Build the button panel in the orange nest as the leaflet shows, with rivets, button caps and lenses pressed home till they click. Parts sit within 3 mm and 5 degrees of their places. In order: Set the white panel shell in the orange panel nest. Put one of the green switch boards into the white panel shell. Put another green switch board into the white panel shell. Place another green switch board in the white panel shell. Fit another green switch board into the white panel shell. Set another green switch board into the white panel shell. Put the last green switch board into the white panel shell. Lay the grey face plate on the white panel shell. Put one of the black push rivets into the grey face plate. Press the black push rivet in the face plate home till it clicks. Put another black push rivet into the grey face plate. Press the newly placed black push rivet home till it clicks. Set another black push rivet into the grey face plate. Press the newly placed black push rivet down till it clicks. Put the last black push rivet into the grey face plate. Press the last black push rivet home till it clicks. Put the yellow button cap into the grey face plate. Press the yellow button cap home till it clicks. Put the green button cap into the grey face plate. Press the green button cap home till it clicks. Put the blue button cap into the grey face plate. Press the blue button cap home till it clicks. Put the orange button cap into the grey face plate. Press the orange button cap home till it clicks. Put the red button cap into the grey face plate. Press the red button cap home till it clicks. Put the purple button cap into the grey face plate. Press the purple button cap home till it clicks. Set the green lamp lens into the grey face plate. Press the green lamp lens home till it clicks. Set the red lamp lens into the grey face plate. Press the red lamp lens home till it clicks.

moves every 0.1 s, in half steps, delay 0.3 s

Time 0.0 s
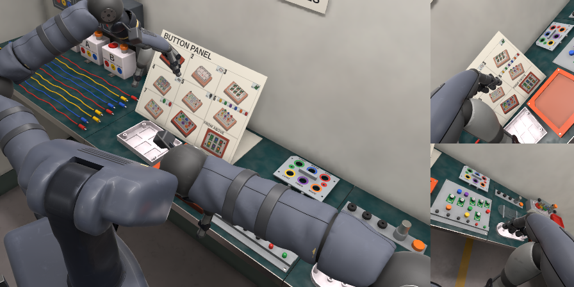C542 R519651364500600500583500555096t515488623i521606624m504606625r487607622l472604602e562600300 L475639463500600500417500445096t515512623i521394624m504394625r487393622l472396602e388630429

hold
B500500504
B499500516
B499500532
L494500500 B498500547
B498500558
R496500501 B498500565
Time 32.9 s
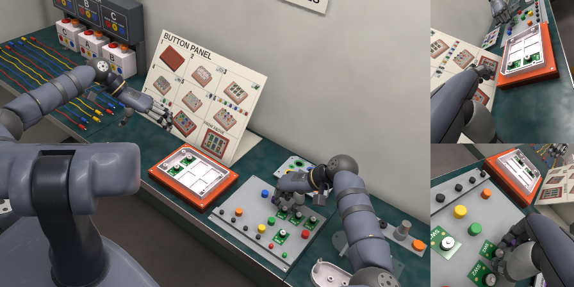C542 R565715425500600500413500549006t515531624i515561625m507544569r490541561l478540555e587669339 L462700484517598496404517524096t516533610i521374610m504373612r488372608l470378587e384662433

R449448528500506494500
R424466545500506494500e476474543
R410484551499506496500e468478552
R410494553501506496500
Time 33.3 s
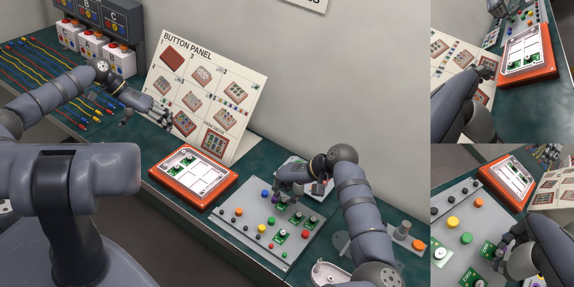C542 R563705427501600500413501550006t515531624i515561625m507544569r490541561l478540555e587665340 L462700484517598496404517524096t516533610i521374610m504373612r488372608l470378587e384662433

R410498551502506494500
R410500551502506494500
R408500551501506496500
R408500551501506496500e440484557
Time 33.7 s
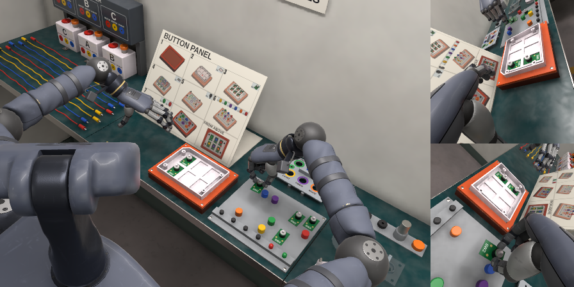C542 R544701438505600499416505554006t515531624i515561625m507544569r490541561l478540555e580660351 L461700484517598496404517524096t516533610i521374610m504373612r488372608l470378587e384662433

R408502551502506494500
R413502550502506494500
R423510544500506494500
R437518535501506496500
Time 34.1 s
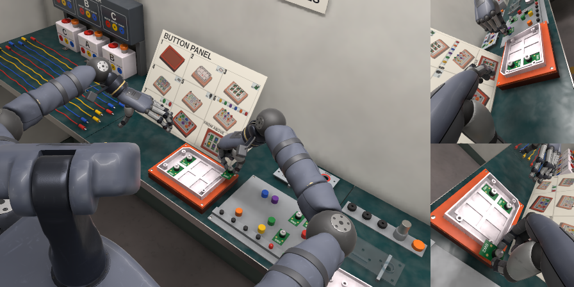C542 R524701449509600499419508558006t515531624i515561625m507544569r490541561l478540555e568658364 L462700484517598496404517524096t516533610i521374610m504373612r488372608l470378587e384662433

R464524520502504499500
R490526506501502498500
R502516501
hold
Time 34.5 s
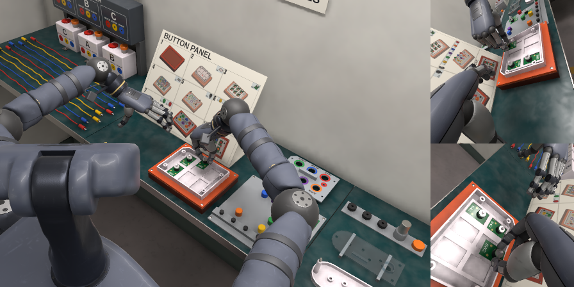C542 R507703459513599498422512561006t515531624i515561625m507544569r490541561l478540555e552657375 L461700484517598496404517524096t516533610i521374610m504373612r488372608l470378587e384662433

R498500499502500501500
hold
hold
R502504499499498502500
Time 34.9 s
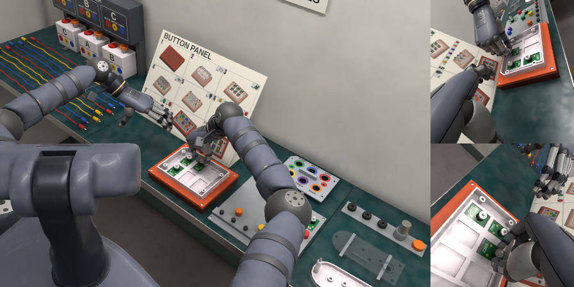C542 R506707460514599498423512562006t515531624i515561625m507544569r490541561l478540555e550659376 L462700484517598496404517524096t516533610i521374610m504373612r488372608l470378587e384662433

R501508498498498501500
R500508500
R498504499
R496502499
